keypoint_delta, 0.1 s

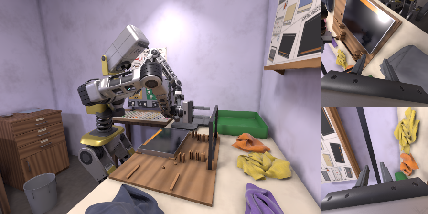R 225 191 751, 92 0 -39, 0 100 0, 32. L 122 243 1084, 1 81 -58, -1 58 81, 48. Base. Camera 401, -1 20 98, 100 4 0

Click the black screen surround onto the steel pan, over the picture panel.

R510499496 L500500500 B500500500
